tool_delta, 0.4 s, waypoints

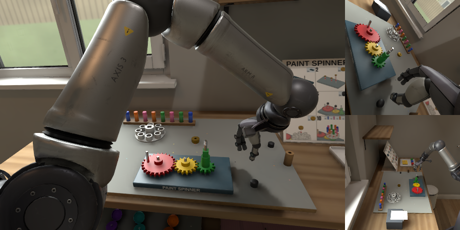R 170 319 436, -1 100 0, -25 -1 97, 30, tips 13 18 104, 20 61 105, 6 61 105, -8 34 55. Base. Camera 435, -3 43 90, 100 6 0

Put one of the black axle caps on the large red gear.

R471478559500500507501t500500500i500500500m500500500r500500499
